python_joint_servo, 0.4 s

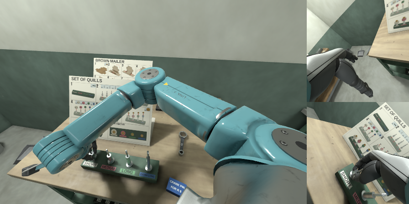R joints 101 15 -103 107 57 -100 127, 497 -65 881, 0 0 -100, 83 -55 0, 9, tips 15 34 125, 24 59 125, 6 59 125. L joints 63 41 -30 122 46 -108 45, 516 236 1001, 0 0 -100, -100 0 0, 96, tips 15 12 123, 21 -106 124, 4 -106 125. Torso joints 243. Base. Head -46 36. Camera 156 -63 1312, 56 -58 -59, -72 -70 0
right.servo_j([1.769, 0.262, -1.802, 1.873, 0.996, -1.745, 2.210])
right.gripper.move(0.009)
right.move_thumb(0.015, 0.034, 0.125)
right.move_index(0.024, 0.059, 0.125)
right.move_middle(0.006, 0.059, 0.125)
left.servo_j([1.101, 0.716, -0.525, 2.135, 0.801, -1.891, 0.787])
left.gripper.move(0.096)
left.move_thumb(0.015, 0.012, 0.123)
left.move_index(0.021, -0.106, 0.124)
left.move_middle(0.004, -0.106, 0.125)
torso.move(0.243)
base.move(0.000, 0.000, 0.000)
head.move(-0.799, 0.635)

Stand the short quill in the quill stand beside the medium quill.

right.servo_j([1.754, 0.260, -1.812, 1.867, 0.979, -1.737, 2.215])
right.gripper.move(0.000)
right.move_thumb(0.015, 0.049, 0.120)
right.move_index(0.022, 0.052, 0.123)
right.move_middle(0.006, 0.051, 0.122)
head.move(-0.796, 0.635)
